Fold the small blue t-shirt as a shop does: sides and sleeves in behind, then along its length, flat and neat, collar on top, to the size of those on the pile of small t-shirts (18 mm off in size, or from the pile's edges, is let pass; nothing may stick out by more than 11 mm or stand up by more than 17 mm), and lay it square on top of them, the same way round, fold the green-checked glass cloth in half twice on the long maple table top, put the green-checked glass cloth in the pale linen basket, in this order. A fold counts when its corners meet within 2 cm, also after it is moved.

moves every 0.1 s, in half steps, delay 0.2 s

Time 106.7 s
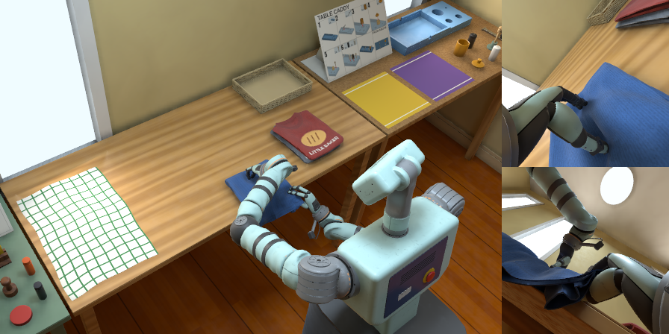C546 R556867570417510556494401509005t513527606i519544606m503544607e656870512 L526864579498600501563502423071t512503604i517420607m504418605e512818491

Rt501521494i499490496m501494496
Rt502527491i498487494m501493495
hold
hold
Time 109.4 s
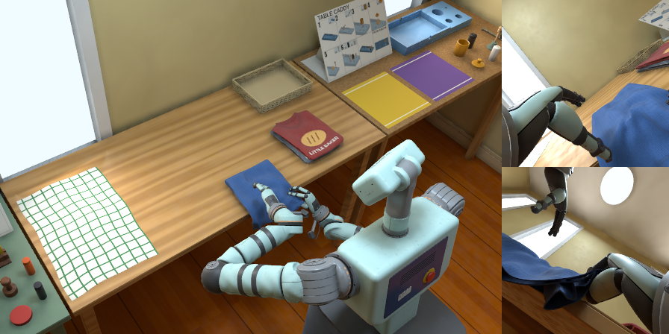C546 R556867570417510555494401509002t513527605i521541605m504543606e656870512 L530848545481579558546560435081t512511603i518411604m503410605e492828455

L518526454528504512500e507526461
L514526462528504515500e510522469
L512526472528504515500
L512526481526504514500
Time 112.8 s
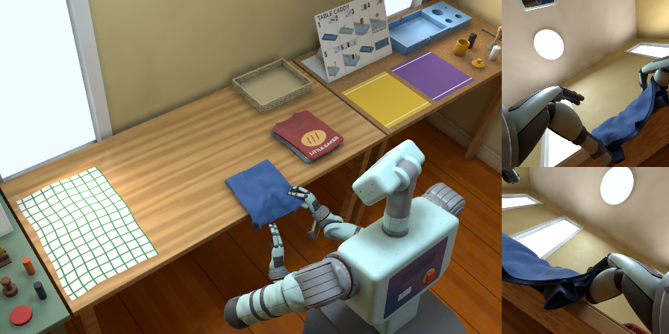C546 R556867570417510556494401509002t513527605i521541605m504543606e656870512 L537874528473500596500600500081t513519599i518404601m503404602e508852443

Li500495494m500495495
Li500495495m500498498
Lt501501499i500496495
Lt501500501i500504502m500501501
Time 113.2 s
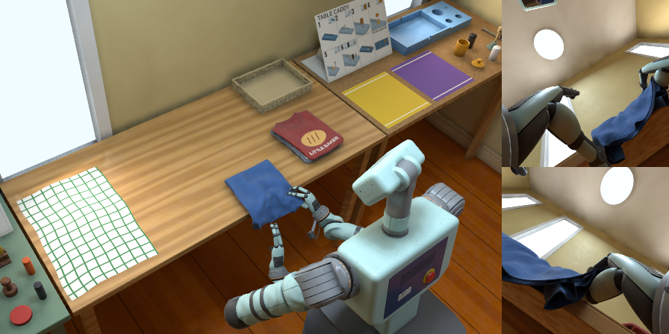C546 R556867570417510556494401509002t513527605i521541605m504543606e656870512 L537874528473500596500600500081t512531590i518391593m503390592e508852443

L501498501t500494505i500511507m500505504
L500500506500498500500t500491508i500509507
L497504508500494500500t500496503i500506504m500505504
L495506513500494500500t500499501i500503502m500505504
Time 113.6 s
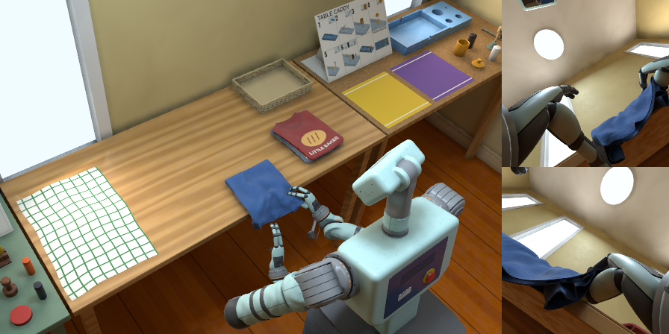C546 R556867570417510556494401509002t513527605i521541605m504543606e656870512 L537874528473500596500600500081t513530591i518393593m503391592e509852443

L492506518500492500500t500500499m500505503
L491506522500490500500t500499501m500503503
L488506525500490500500t500497501
L485502525500492500500t500498502
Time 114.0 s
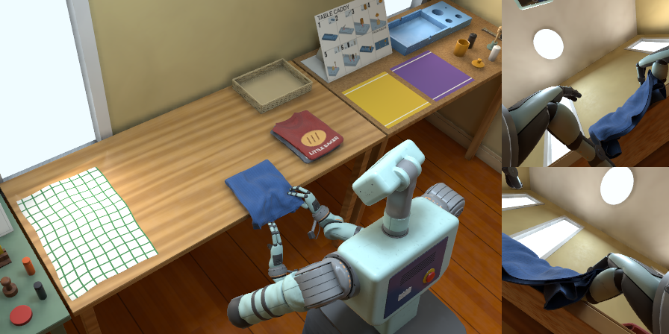C546 R556867570417510556494401509002t513527605i521541605m504543606e656870512 L536876531468500595500600500081t513525595i517399597m503398597e511854445

L482500525t500498502
L481498526t500499501e499494523
L481498526t500501500i500501501m500501500e498492524
L481498526t500499500i500503502m500502500e504498516
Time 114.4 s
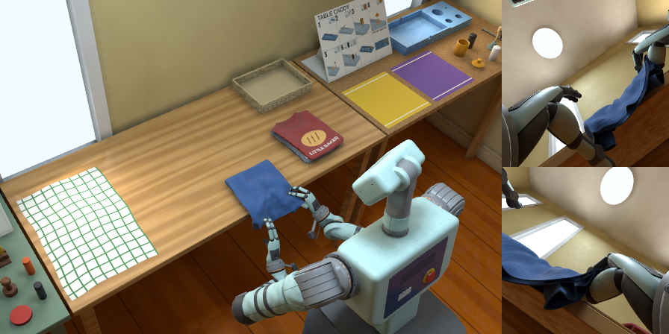C546 R556867570417510556494401509002t513527605i521541605m504543606e656870512 L532877537463499593500600500081t513523597i517400597m503399599e514855449

L479496527i501500500m500500499e510504507
L479496530t500499500i500499499e517510504
L477496532m500499500e523516498
L479494530e533524491
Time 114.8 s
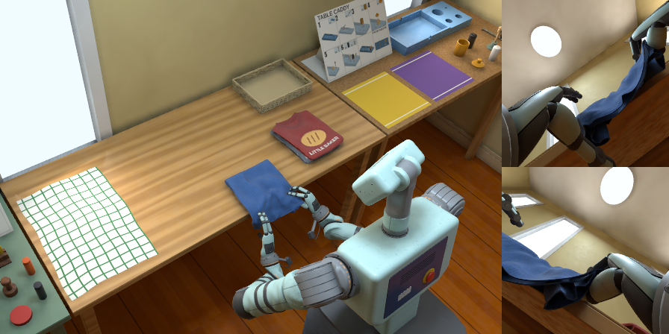C546 R556867570417510556494401509002t513527605i521541605m504543606e656870512 L527877543463499593499600501081t513522597i518402599m503400599e515855452

L482494522e532520490
L487494512e520510495
L494484505e503502494
L501470501
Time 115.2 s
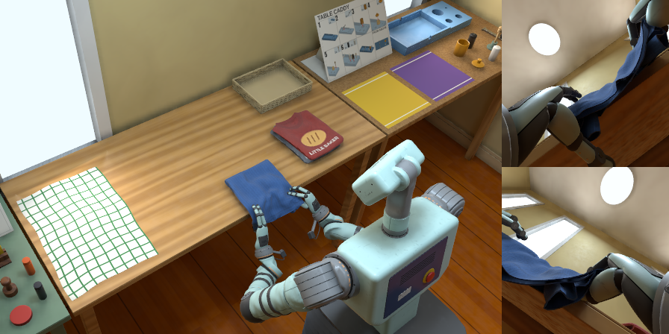C546 R556867570417510556494401509002t513527605i521541605m504543606e656870512 L523876550463500593500600500081t513521597i517400597m503399599e521859451

L503462497
L502462496500500500500
L505470493499500499500
L509480489497500497500
